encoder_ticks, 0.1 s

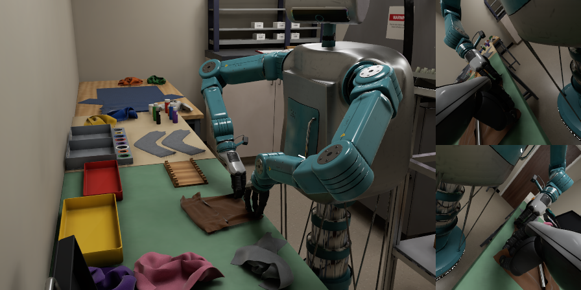R joints 85 47 -123 124 67 -24 -11, 293 -97 13, 0 4 -100, -3 100 4, 10, tips 16 38 121, 21 61 123, 4 65 124. L joints 68 44 -103 126 52 -37 2, 285 54 13, 1 -4 -100, -6 100 -4, 9, tips 15 -39 121, 21 -60 123, 4 -64 124. Torso joints 342. Base. Camera 712 1114 589, -27 -91 -31, -96 28 0
3020,2586,654,3457,2805,1780,1922,10,16,38,121,21,61,123,4,65,124,2818,2554,872,3476,2638,1622,2074,9,15,-39,121,21,-60,123,4,-64,124,342,0,0,2048

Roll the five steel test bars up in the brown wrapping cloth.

3015,2582,655,3451,2803,1781,1923,6,16,41,121,21,58,123,4,62,124,2815,2550,871,3469,2639,1624,2073,5,16,-40,121,21,-58,123,4,-63,124,342,0,0,2048
